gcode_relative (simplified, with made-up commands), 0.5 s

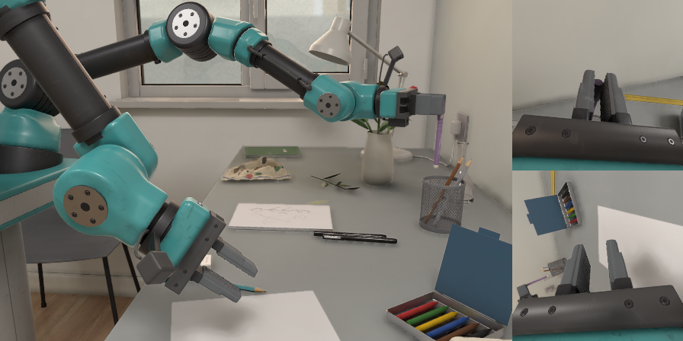R 737 -354 92, 80 18 -58, -48 -38 -79, 24. L 1001 157 246, 96 -28 0, -28 -96 0, 12. Camera 887 -844 353, -24 94 -25, 97 25 -1

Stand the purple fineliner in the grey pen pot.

T2 G91 G1 X-0.2 Y0.6 Z-61.0 A0.0 B0.0 C0.0 S0.0
